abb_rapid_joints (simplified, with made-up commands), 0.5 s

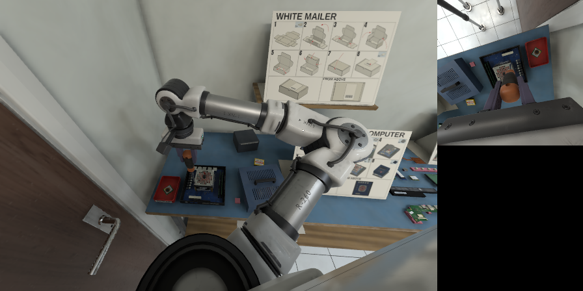R joints 70 104 -70 129 -66 96 -95, 583 -16 239, 1 0 -100, 39 92 0, 31. Torso joints 677. Base. Head -16 45. Camera 248 -23 621, 68 -20 -71, -28 -96 0
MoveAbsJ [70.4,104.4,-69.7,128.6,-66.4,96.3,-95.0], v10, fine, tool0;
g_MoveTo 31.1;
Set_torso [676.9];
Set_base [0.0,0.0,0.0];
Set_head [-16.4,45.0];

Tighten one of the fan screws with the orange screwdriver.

MoveAbsJ [71.7,110.1,-72.5,128.3,-63.9,90.9,-29.5], v50, fine, tool0;
g_MoveTo 21.5;
